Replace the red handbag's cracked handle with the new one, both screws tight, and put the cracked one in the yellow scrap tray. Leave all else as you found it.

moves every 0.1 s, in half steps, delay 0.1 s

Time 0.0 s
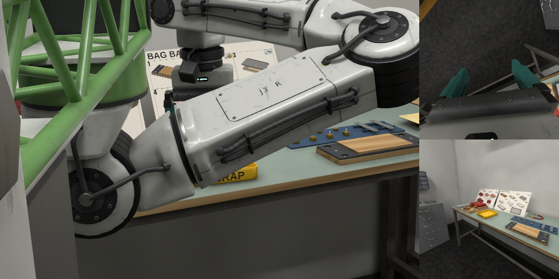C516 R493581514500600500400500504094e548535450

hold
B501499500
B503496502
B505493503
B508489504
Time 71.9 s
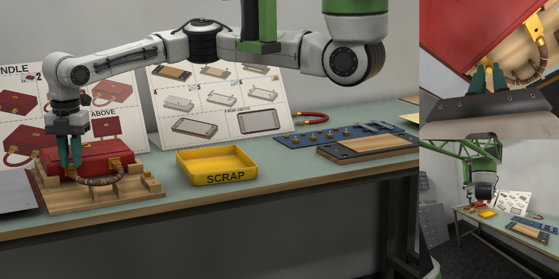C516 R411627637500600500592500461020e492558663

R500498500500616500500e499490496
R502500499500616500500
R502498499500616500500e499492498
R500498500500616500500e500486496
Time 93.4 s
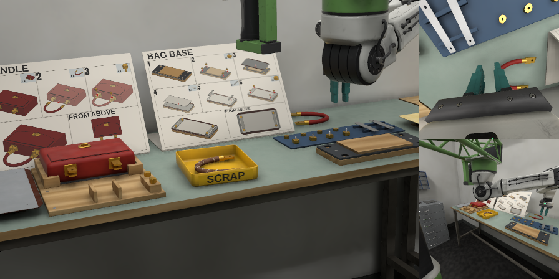C516 R594625771499600500402499480025e626550696

R461510588
R474516560
R484520532
R494514511
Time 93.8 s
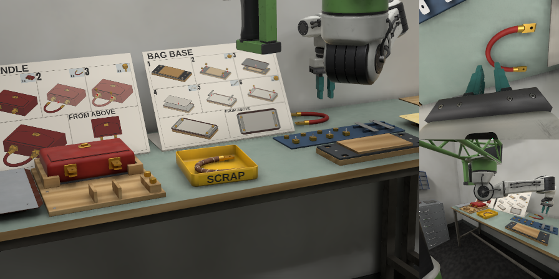C516 R587628787499600500402499480025e611558705

hold
hold
R500500500500500500500
hold
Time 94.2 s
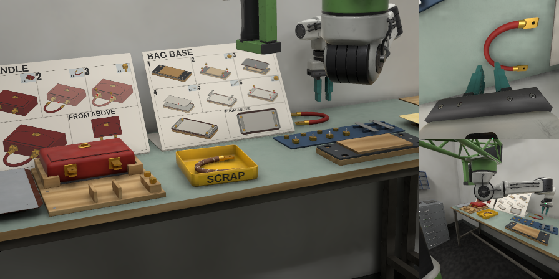C516 R587629787500600500402500480025e611558705

hold
R501502491500504500500
R504508481500510500500e519490493
R506516476500514500500
R504524477500512500500
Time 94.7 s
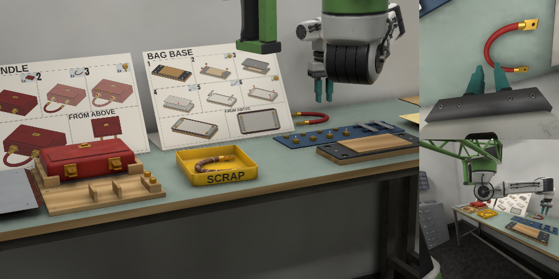C516 R587631784500600500401500486025e614557704

R506530483500508500500
R503530490500506500500
R500532496
R499532498
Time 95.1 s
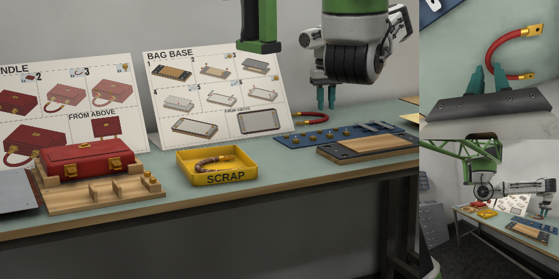C516 R588636782500600500400500491025e617560703

R500528500
R500522500
R500512500
hold
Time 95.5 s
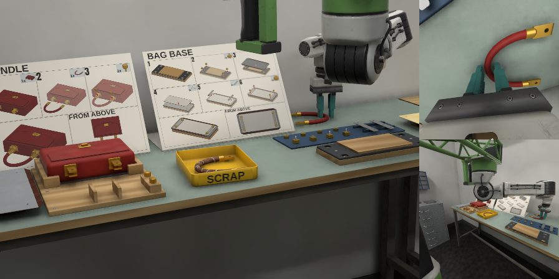C516 R588642782500600500400500491025e617563703

hold
R500500500500500500488
hold
hold
hold
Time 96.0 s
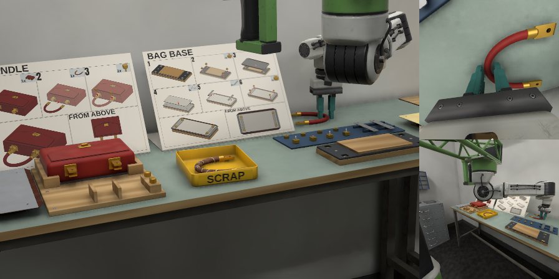C516 R588642782500600500400500491017e616563703

hold
hold
R500496500500500500495
R500486500
R500474500e500480500
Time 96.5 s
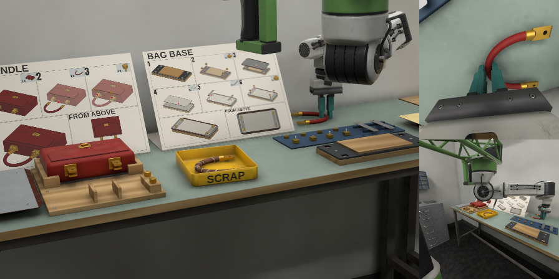C516 R588641782500600500400500491015e617563703

R502450499e503466497
R499430498e504456494
R499422498
R500424500
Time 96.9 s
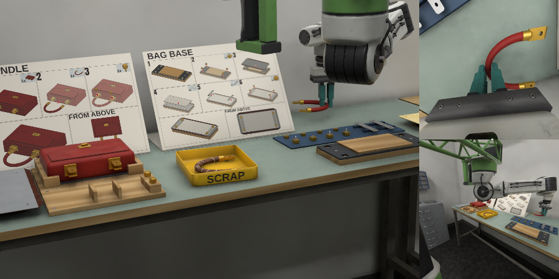C516 R588628781500600500400500491015e617554702

R500442500
R500464500
R500484500500500500496
R500494500500500500508
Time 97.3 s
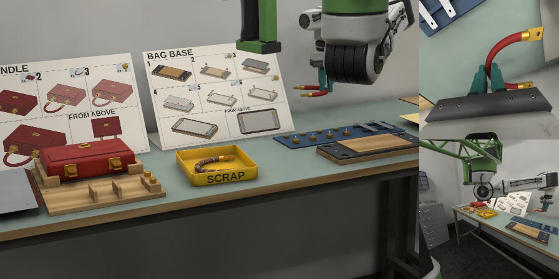C516 R588620782500600500400500490014e617551701

hold
hold
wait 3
R503490492
R507484478
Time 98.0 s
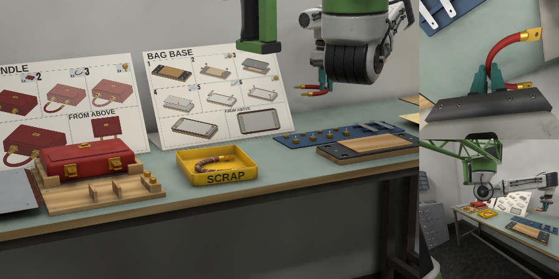C516 R588619781500600500400500490014e618550701

R518482452e547470467
R527488427e566462449
R537492406e579464433
R538498393498498501500e580468424
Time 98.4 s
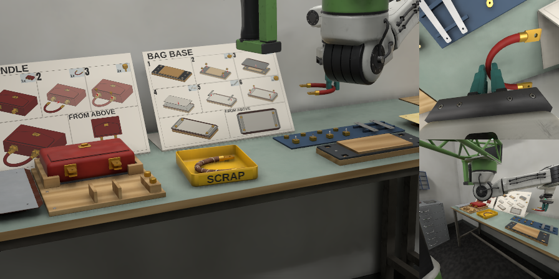C516 R595617764500600501400501490014e631543691

R529500388498492501500e574470420
R513500385498482501500e561472425
R485500390498466501500e544476438
R458498398498450501500e528484457
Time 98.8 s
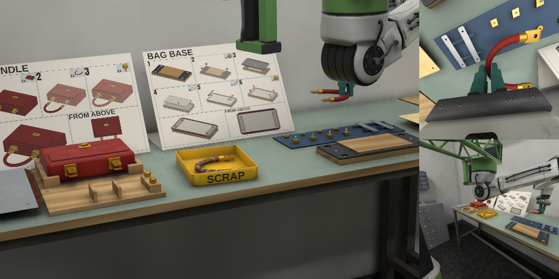C516 R596617743500600501403501477014e644537675

R429500416498436501500e508492486
R409500432498426501500e490496513
R397498444498422501500e477502530
R394498449498422501500e467508543
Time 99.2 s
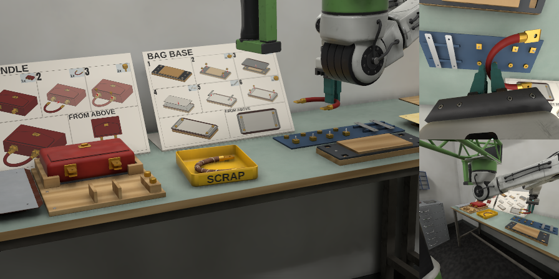C516 R575616726500600500433500426014e643536676

R393500451500422500500e459506548
R393500451500422500500e452506553
R395500451500422500500e446508555
R395498451499422503500e438510556
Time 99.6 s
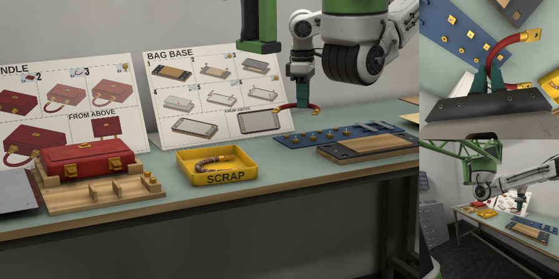C516 R552617716501600500485500401014e633537687

R394498449499422503500e434512556
R398500447500422500500e423510556
R401500444500422500500e415508552
R400498440498422501500e412510549
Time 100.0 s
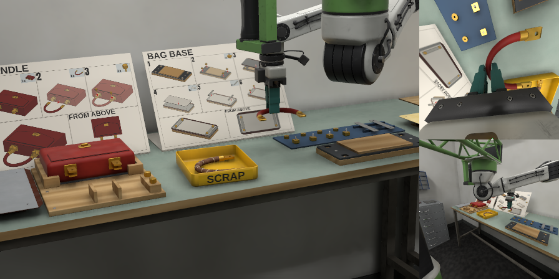C516 R533617705500600500536500407014e616539699

R403498437498422501500e406512545
R404500434500422500500e402510540
R407500431501422502500e399510533
R408498429501420502500e394512526
